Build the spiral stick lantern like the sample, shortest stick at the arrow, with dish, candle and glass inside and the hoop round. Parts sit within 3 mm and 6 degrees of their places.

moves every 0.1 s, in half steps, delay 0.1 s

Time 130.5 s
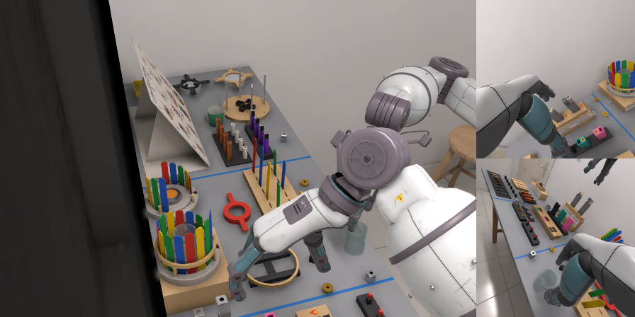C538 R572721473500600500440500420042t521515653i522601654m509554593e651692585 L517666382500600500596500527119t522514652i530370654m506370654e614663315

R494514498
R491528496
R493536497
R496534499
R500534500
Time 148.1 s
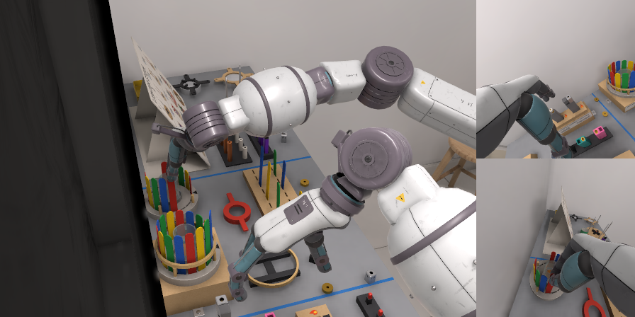C538 R458710503468595495494503600000t522547653i526563655m509556579e586653519 L517666382500600500596500527119t522514652i530370654m506370654e614663315

R501464496
R503474499
hold
hold
hold
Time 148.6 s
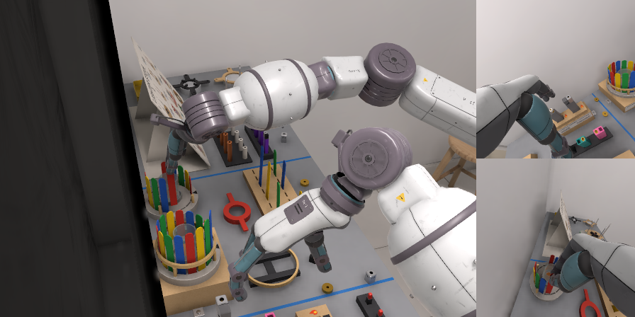C538 R458705503468595495494503600000t522547653i526563655m509556579e586651518 L517666382500600500596500527119t522514652i530370654m506370654e614663315

hold
R502506501
R502514501
R501520503t504513495i501492497
R499520502
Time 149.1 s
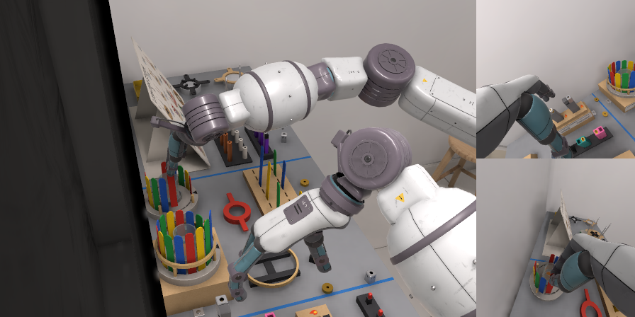C538 R459707503468595495494503600000t522547653i526563655m509556579e586652519 L517666382500600500596500527119t522514652i530370654m506370654e614663315

R499518502
R499518502
R499518504
R499518504
R499512504
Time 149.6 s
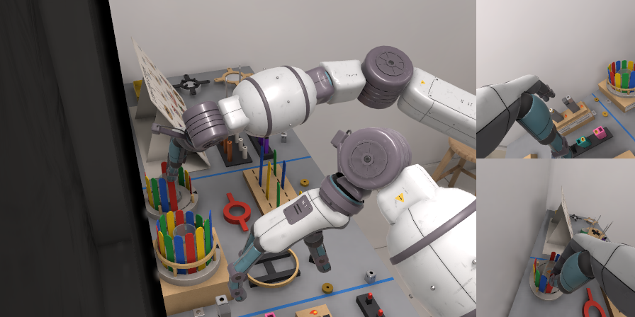C538 R458711504468595495494503600000t522546653i526562654m509556579e586654519 L517666382500600500596500527119t522514652i530370654m506370654e614663315

R499512502
hold
hold
R498496499
R499482497
R499470497
